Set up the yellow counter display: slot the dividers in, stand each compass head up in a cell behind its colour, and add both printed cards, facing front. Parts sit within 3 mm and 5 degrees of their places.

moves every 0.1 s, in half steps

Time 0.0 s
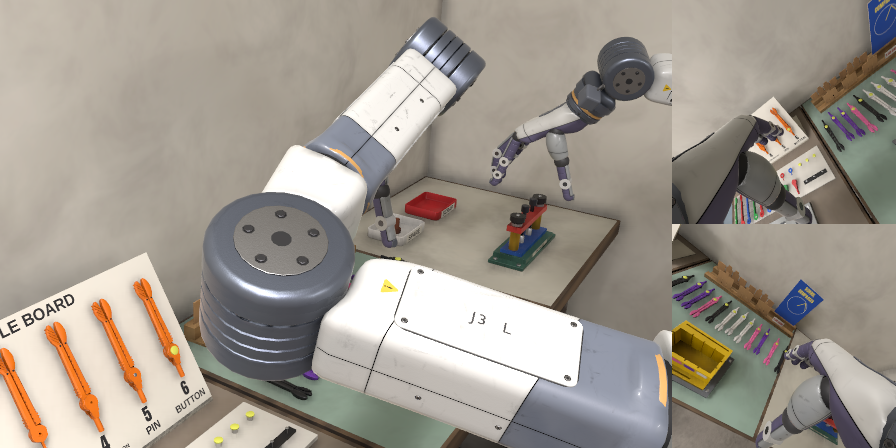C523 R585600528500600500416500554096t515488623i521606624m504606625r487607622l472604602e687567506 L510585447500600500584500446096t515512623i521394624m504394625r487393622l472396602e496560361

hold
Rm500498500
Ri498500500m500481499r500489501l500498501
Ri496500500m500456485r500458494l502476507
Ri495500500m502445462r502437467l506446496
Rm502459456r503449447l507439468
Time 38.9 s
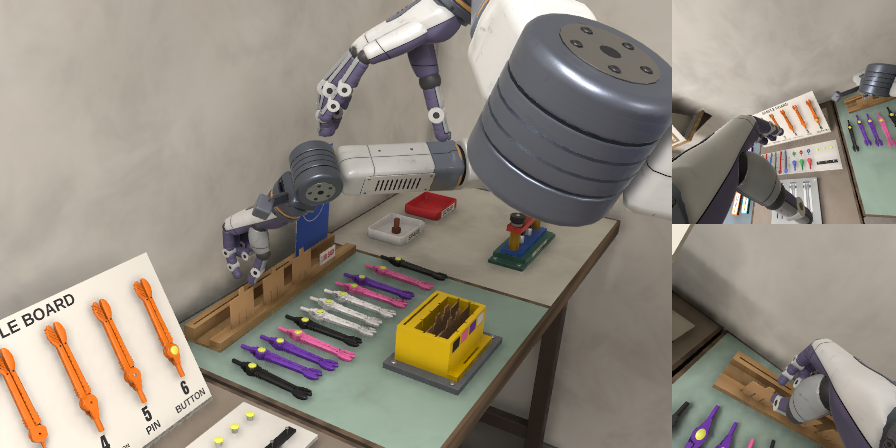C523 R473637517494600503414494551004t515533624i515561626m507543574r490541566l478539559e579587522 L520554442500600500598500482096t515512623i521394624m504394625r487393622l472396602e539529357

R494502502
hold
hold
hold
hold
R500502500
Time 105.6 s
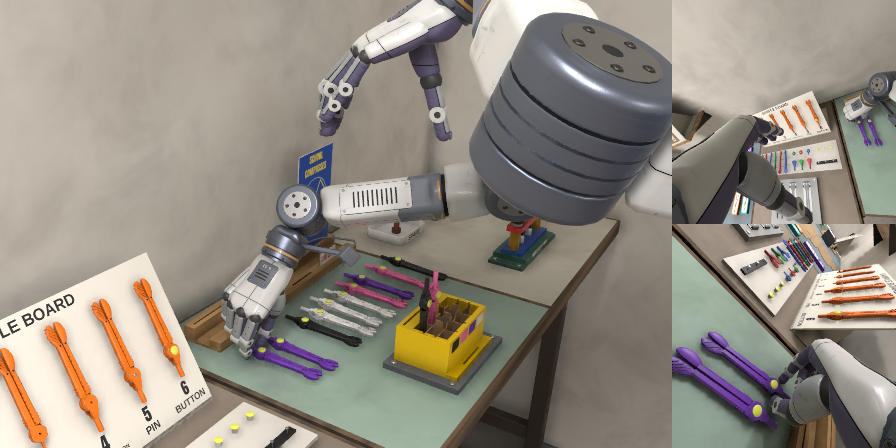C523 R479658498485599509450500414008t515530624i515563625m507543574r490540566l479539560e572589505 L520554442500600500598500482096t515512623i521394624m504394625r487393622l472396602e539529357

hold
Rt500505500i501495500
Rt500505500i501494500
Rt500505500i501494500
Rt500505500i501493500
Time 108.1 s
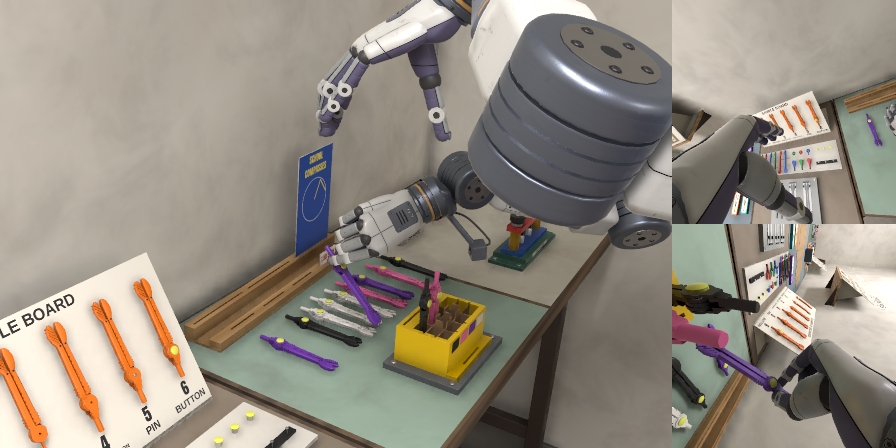C523 R513621507424554537453496412000t515537624i516557626m507545564r490542556l478542552e631613534 L520554442500600500598500482096t515512623i521394624m504394625r487393622l472396602e539529357

R599458530520502538500
R600466524520504538500
R598472518523504538500
R596480510523506538500
R591488501523506538500
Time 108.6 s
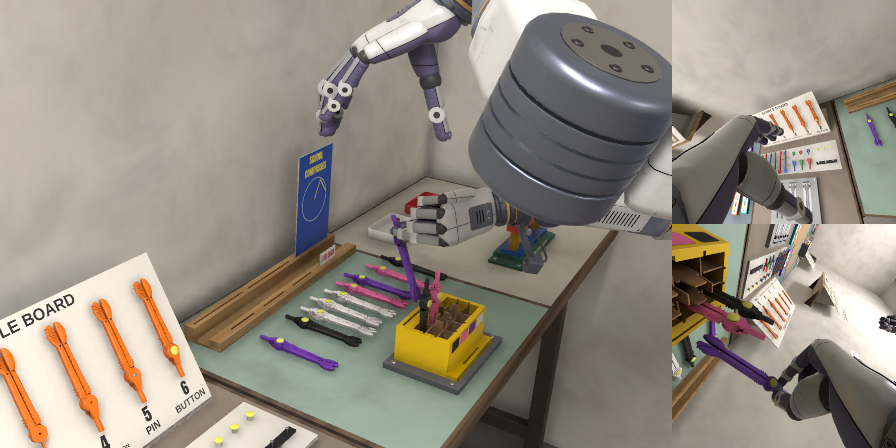C523 R536612512414520547452497412000t515537624i516557626m507545564r490542556l478542552e664612532 L520554442500600500598500482096t515512623i521394624m504394625r487393622l472396602e539529357

R583494491522506536500
R574498483522504536500
R559502475521504535500
R546508471519502533500
R528506477513502523500
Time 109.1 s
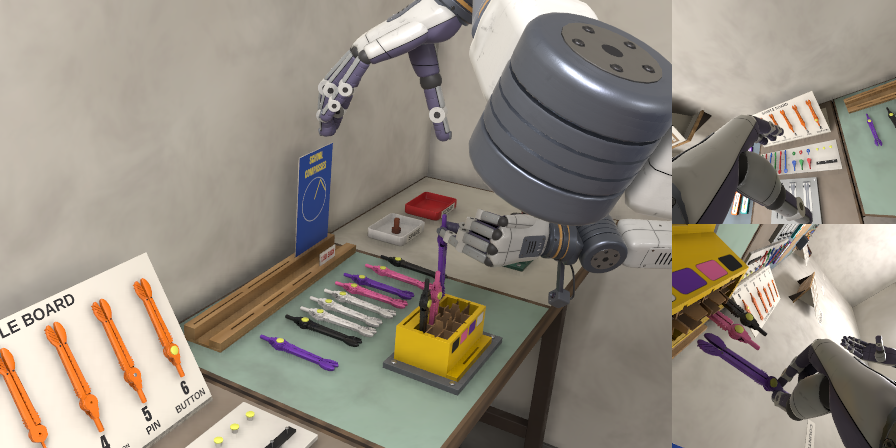C523 R552611506414486550450498413000t515537624i516557626m507545564r490542556l478542552e686613512 L520554442500600500598500482096t515512623i521394624m504394625r487393622l472396602e539529357

R512502490506500511500
R502502499
hold
hold
Rl501499501
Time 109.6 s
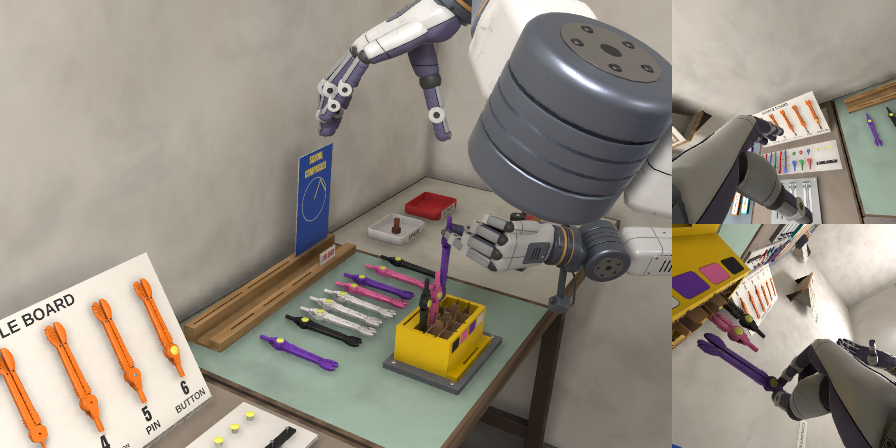C523 R552611506415483549450498413000t515537624i516557626m507545564r490542556l478542552e688613509 L520554442500600500598500482096t515512623i521394624m504394625r487393622l472396602e539529357

Rt502508498
hold
hold
Rt501508497
hold
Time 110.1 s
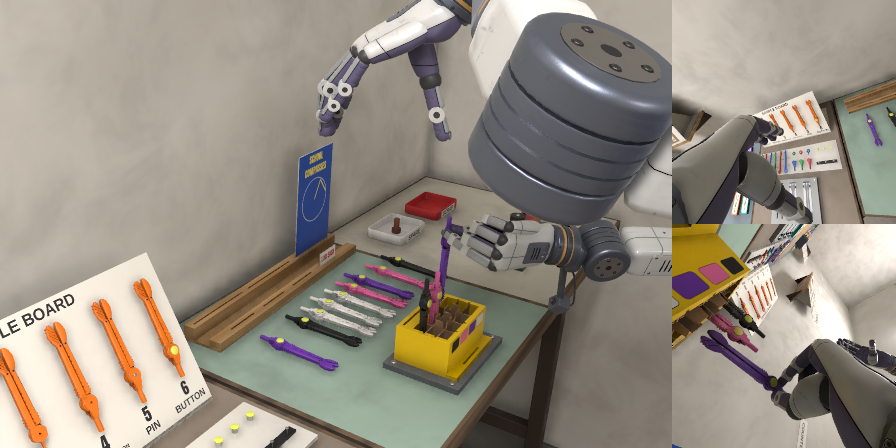C523 R552611506415483549450498413000t516537624i516557626m507545564r490542557l479541552e688613509 L520554442500600500598500482096t515512623i521394624m504394625r487393622l472396602e539529357

hold
hold
hold
hold
hold
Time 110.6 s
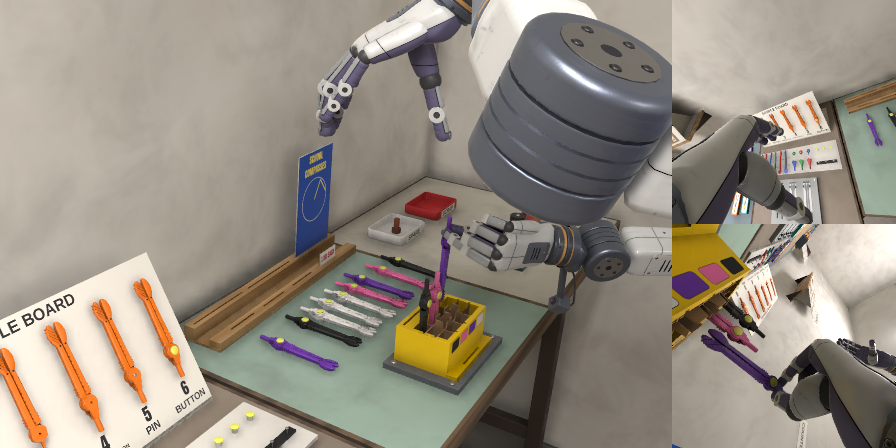C523 R552611506415483549450498413000t516537624i516557626m507545564r490542557l479541552e687613509 L520554442500600500598500482096t515512623i521394624m504394625r487393622l472396602e539529357

hold
hold
R501502504502498496500
R502508509504496492500
R502522509
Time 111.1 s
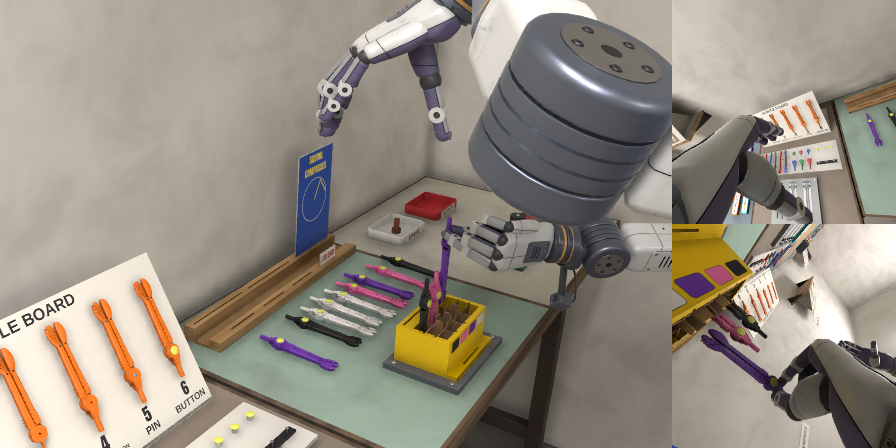C523 R553612507413486548452501412000t516537624i516557626m507545564r490542557l479541552e688612512 L520554442500600500598500482096t515512623i521394624m504394625r487393622l472396602e539529357

R499538506
R498552501
R499560498
R500562497
R500558500
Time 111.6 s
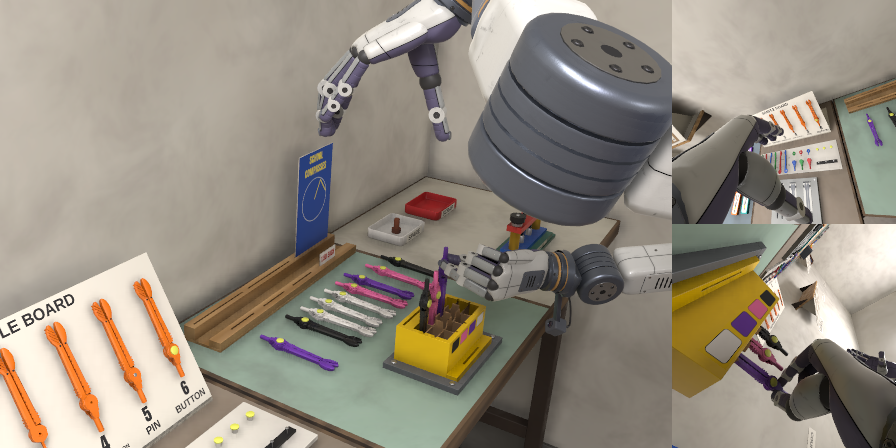C523 R552625507413486548452501412000t516537624i516557626m507545564r490542557l479541552e687614510 L520554442500600500598500482096t515512623i521394624m504394625r487393622l472396602e539529357

R500544500e495506497
R500528500
R500514500
R500508500
R500504500
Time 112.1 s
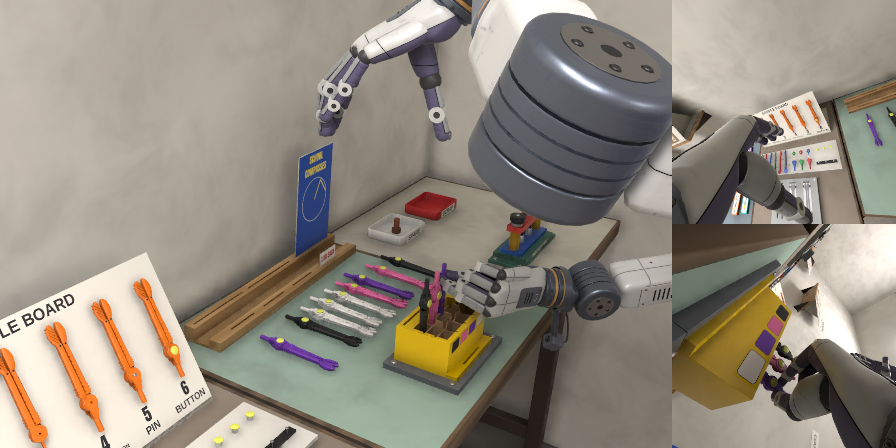C523 R552631507413486548452501412000t516537624i516557626m507545564r490542557l479541552e686615509 L520554442500600500598500482096t515512623i521394624m504394625r487393622l472396602e539529357

hold
hold
Rt501504499i501495499
Rt501500500i501500500
Rt500498500i500502500
Rt500497500i499502500
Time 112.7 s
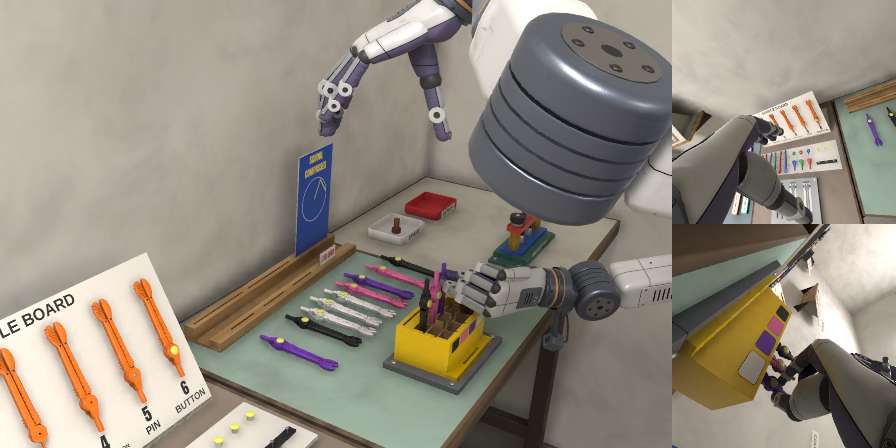C523 R552631507413486548452501412001t516536624i517559626m507545564r490542557l479541552e686615509 L520554442500600500598500482096t515512623i521394624m504394625r487393622l472396602e539529357

Rt500498500
hold
R509498495i500501500m500499503r500499502l500500502
R525494487m500498504r500499504l501498503
R533484481498500494500i500501499m500500503r500499503l500499505
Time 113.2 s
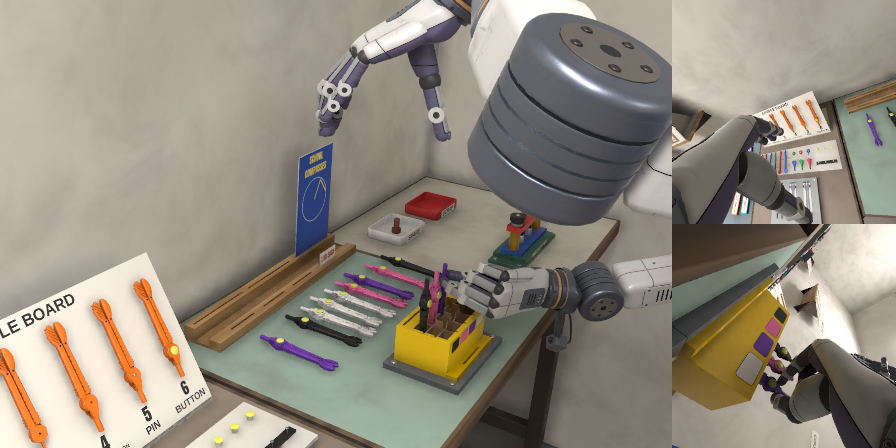C523 R554631506413486548452501412003t516534624i516561626m507544566r490541559l479540554e687614508 L520554442500600500598500482096t515512623i521394624m504394625r487393622l472396602e539529357

R529472482492502484500m500498504r500499506
R514460489486502473500m500498504l500500503
R500454497481504467500m500499504r500500504
R484456505480504462500r500500502l500500502
R470462511480504462500m500501502r500500502
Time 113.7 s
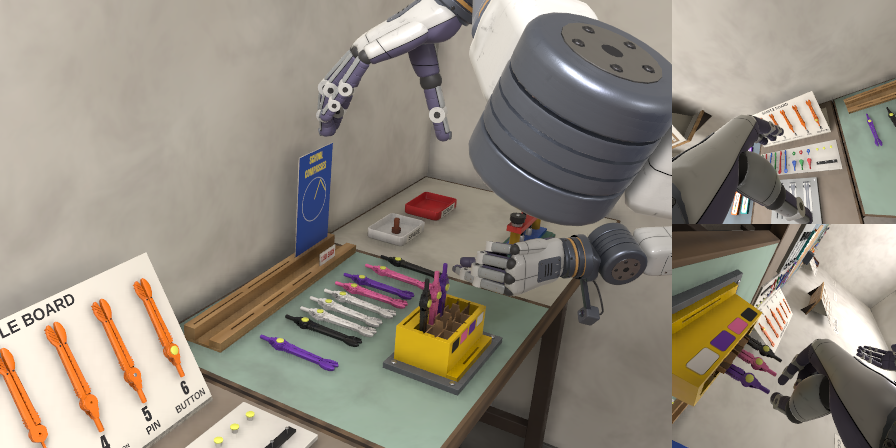C523 R557623504414511550450501413002t516534624i516561625m507542572r490540565l478539559e691609513 L520554442500600500598500482096t515512623i521394624m504394625r487393622l472396602e539529357

R457472517480504462500
R445486524478506461500i500499500m499501502l501500500e407520563
R436500529478506461500e391520563
R427514531478504461500e381512563
R423524535480504462500e379500560
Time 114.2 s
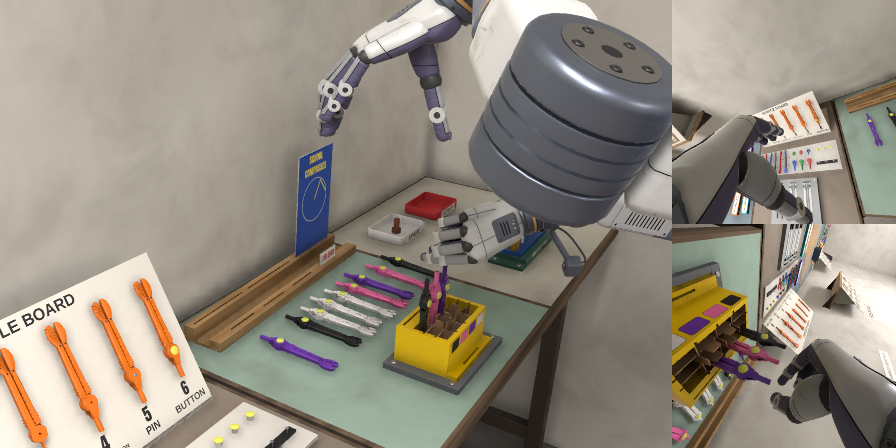C523 R544622509425546548447502415003t516534624i516560625m506543574r490540566l479539559e669613528 L520554442500600500598500482096t515512623i521394624m504394625r487393622l472396602e539529357

R417534537478504464500e378492550
R415542538477502462500e381488540
R412550538475500463500e382488529
R414554540477500465500e385488517
R415556538477500465500e387488504
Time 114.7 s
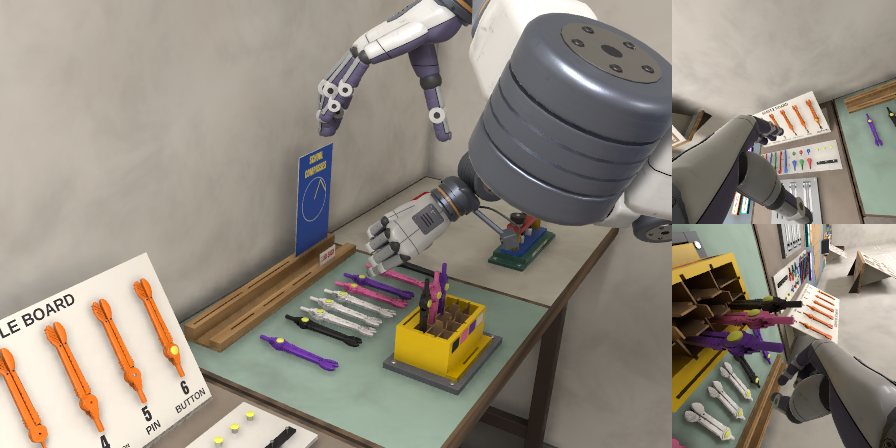C523 R524634519445575537447503415003t516534624i516560625m506543574r490540566l479539559e640611538 L520554442500600500598500482096t515512623i521394624m504394625r487393622l472396602e539529357

R418554536477498465500e386488493
R420556534475498466500
R427554531475498466500
R436548529477500465500
R445542524479500465500
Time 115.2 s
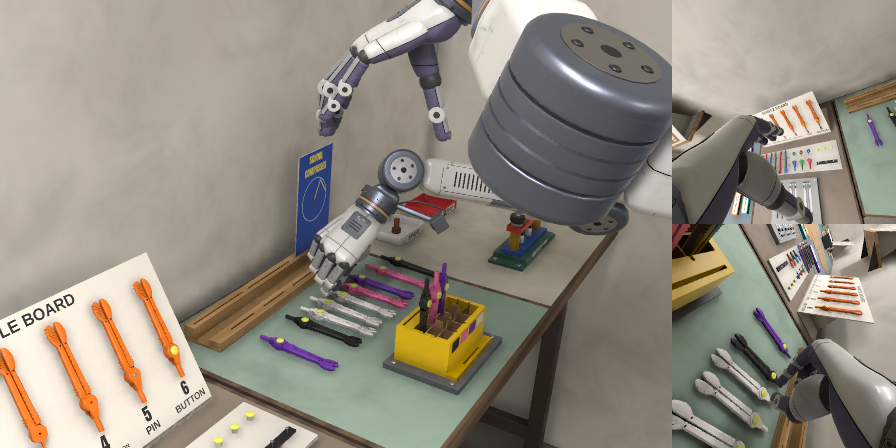C523 R506647526470593519448500414003t516534624i516560625m506543574r490540566l479539559e611606534 L520554442500600500598500482096t515512623i521394624m504394625r487393622l472396602e539529357

R457534520482500468500
R472524513487500477500
R488510507493500488500
R498504504
hold
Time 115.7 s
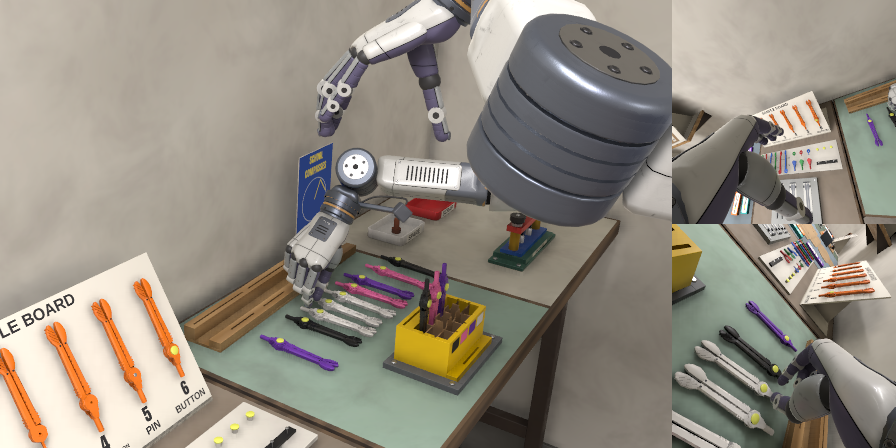C523 R501652529485599509449500414003t516534624i516560625m506543574r490540566l479539559e596600530 L520554442500600500598500482096t515512623i521394624m504394625r487393622l472396602e539529357

hold
R500512503t499496500i499503500
R499522506
R501528504
R500524503i500502500
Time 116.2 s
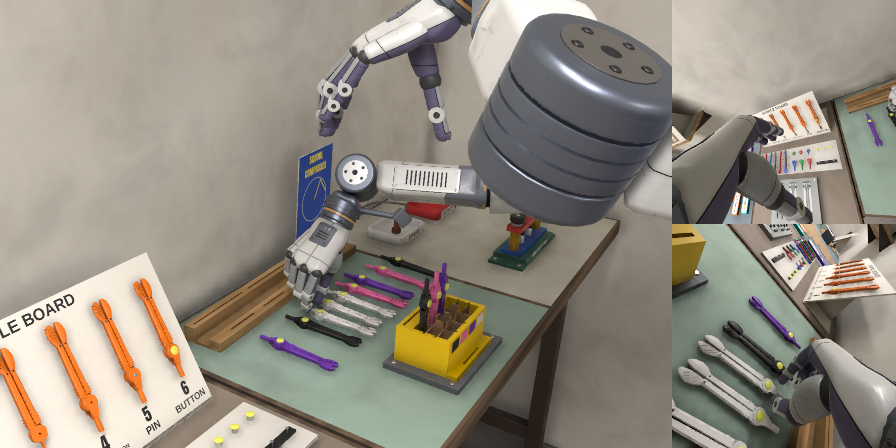C523 R501656530485599509449500414007t515530624i515562625m506543574r490540566l479539559e595600529 L520554442500600500598500482096t515512623i521394624m504394625r487393622l472396602e539529357

R501518502
R500512500
hold
hold
hold
Rt500505500i500497500
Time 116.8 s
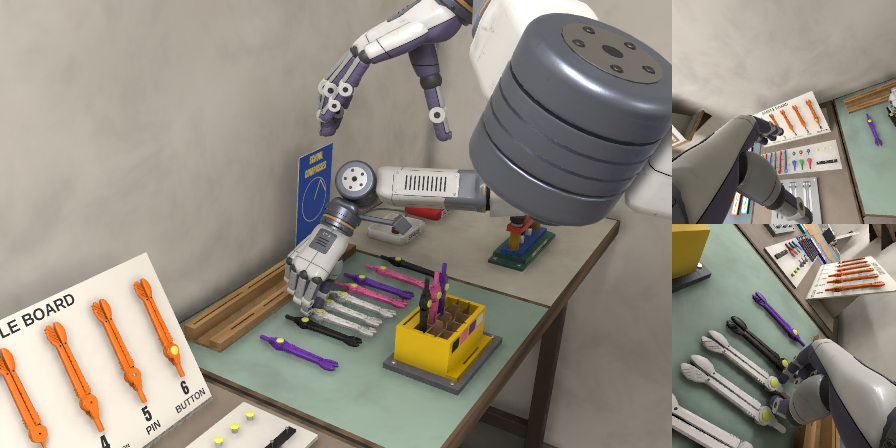C523 R501658530485598509448500414008t515530624i516563625m506543574r490540566l479539559e595600528 L520554442500600500598500482096t515512623i521394624m504394625r487393622l472396602e539529357

hold
Ri500497500
Rt500504500i500496500
Rt500504500i500496500
Rt500504500i500495500
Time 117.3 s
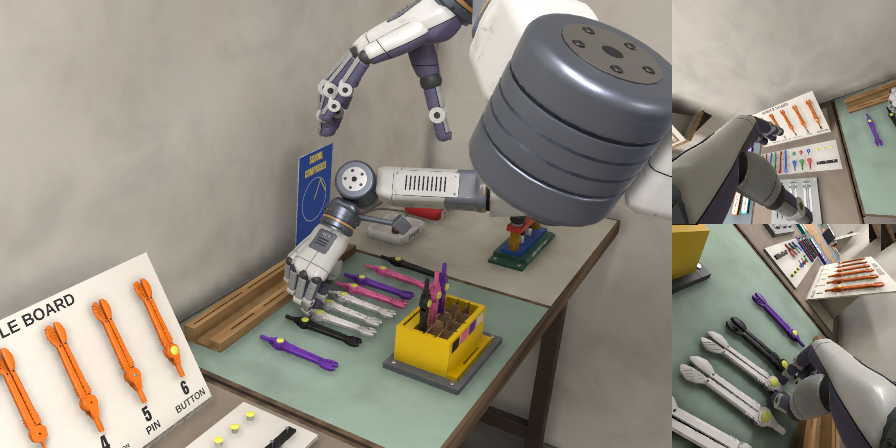C523 R501658529485598509449500414001t515536624i515560626m506543574r490540566l479539559e595600528 L520554442500600500598500482096t515512623i521394624m504394625r487393622l472396602e539529357

Rt500504500i501494500
Rt500501500i500497499
Rt501505498i501493497m500500499r500500499l500500499
Rt501508497i501491496m500500497r500500497l500500497
Ri501492497
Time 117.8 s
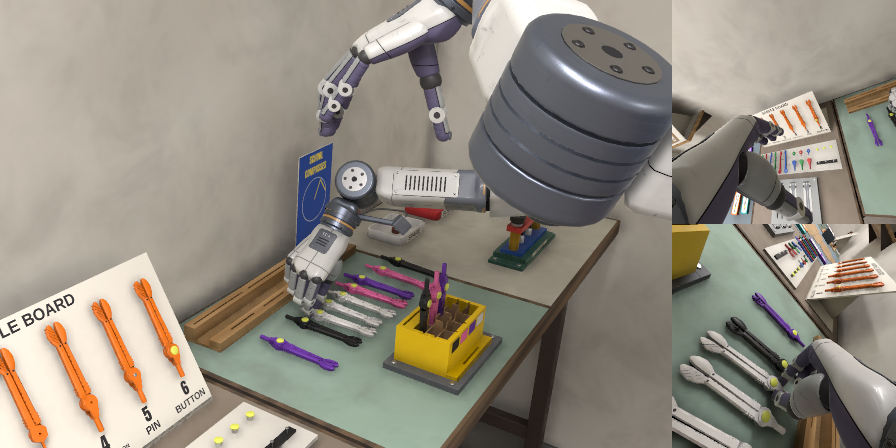C523 R501658530485598509449500414000t515538624i516558625m506543573r490540565l479539558e595600528 L520554442500600500598500482096t515512623i521394624m504394625r487393622l472396602e539529357

Ri501492498m500500497r500500497
Rt501508498m500500497r500500497l501501498
R500498503m500500497l501501498
R501494502501500502500m500500497r500500497l500501498
R505476496506500511500
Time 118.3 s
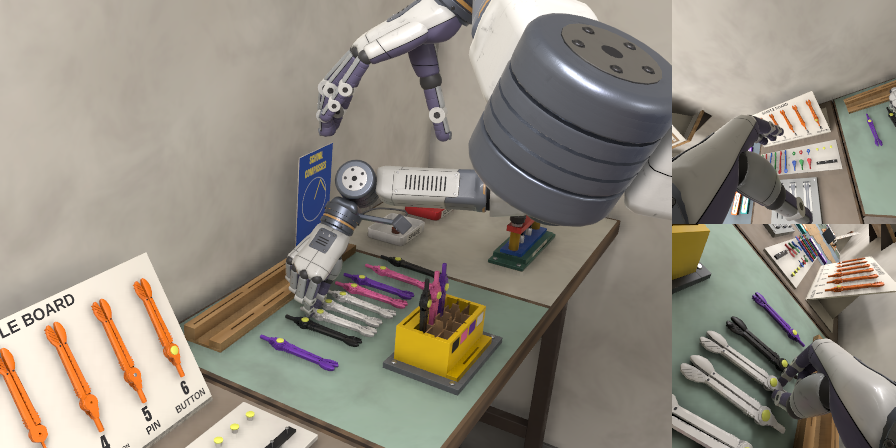C523 R501658530485598509449500414000t515538624i516558626m506544569r490540561l479540555e595600528 L520554442500600500598500482096t515512623i521394624m504394625r487393622l472396602e539529357

R511456488513500523500m500500497r500501497l500500498
R523440487518500532500
R533434486519498536500m500500497l500501498
R540432488519498539500
R545430489519498539500m500501498r499501499
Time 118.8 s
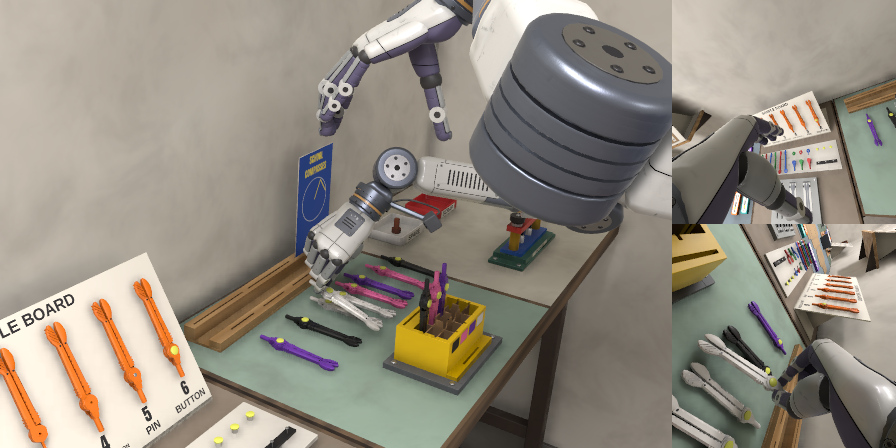C523 R505644527461589523449500414000t515538624i516558626m506544565r490541558l478541552e614607535 L520554442500600500598500482096t515512623i521394624m504394625r487393622l472396602e539529357

R554428490519498539500
R559428490519498539500
R566430490519498539500
R569432490520498538500
R574440489520500538500e606498504
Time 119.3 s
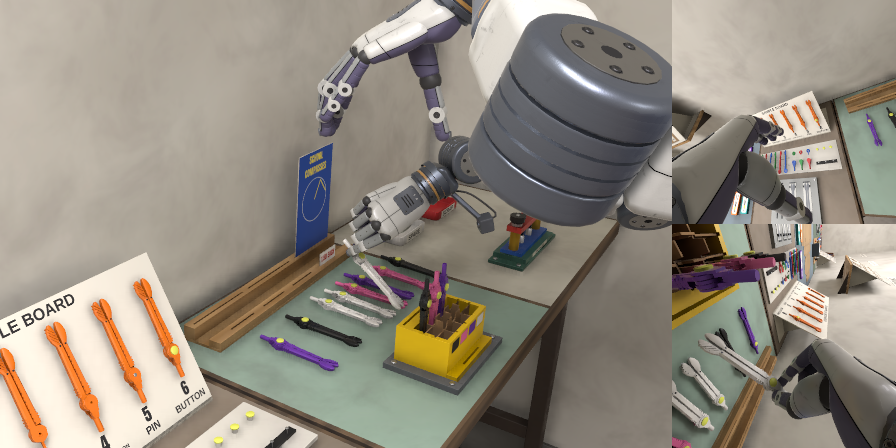C523 R519626525435567535451498413000t515538624i516558626m506545564r490542557l478542552e640607542 L520554442500600500598500482096t515512623i521394624m504394625r487393622l472396602e539529357

R575448488520500538500e608502490
R578458485520500538500e612506476
R579464482520500538500
R577474481520502538500
R576480479520502538500
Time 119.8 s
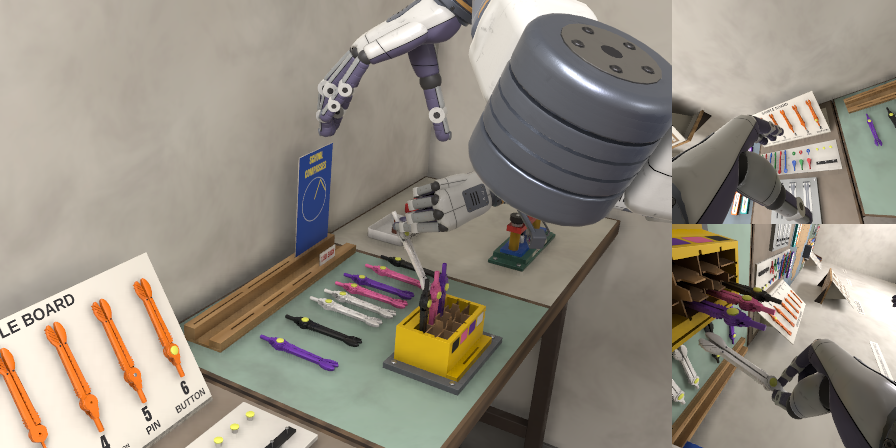C523 R538614522418537545451497413000t515538624i516558626m506545564r490542557l478542552e667608536 L520554442500600500598500482096t515512623i521394624m504394625r487393622l472396602e539529357

R572488475522504536500
R567494474522504536500
R560500472523502538500
R550502472522502536500
R537506475521502535500
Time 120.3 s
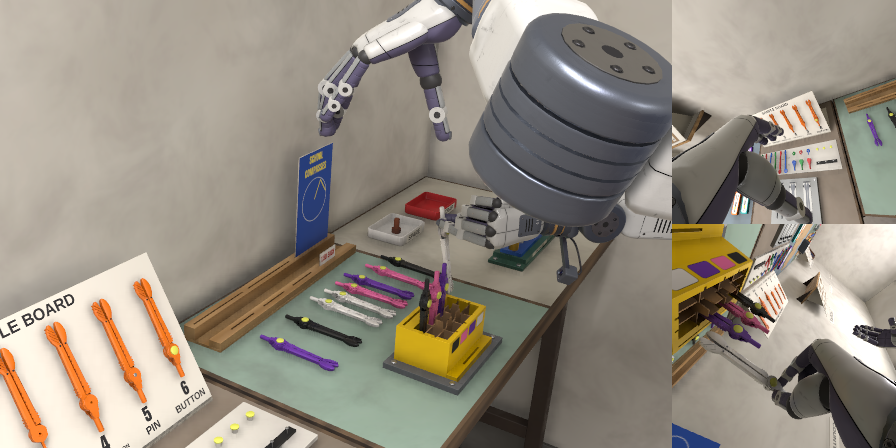C523 R553611515413501550450498413000t515538624i516558626m506545564r490542557l478542552e688607521 L520554442500600500598500482096t515512623i521394624m504394625r487393622l472396602e539529357

R526506479518500532500
R514504486512500521500
hold
hold
hold
